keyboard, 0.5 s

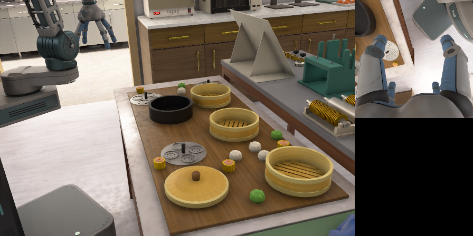R -366 295 1455, 0 100 0, -69 0 73, 160, tips 0 -93 158, 93 0 158, 0 93 158, -93 0 158. Base. Camera 1306, -2 42 91, 100 5 0

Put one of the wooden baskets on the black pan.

> d1 B 81 -11 -16.7
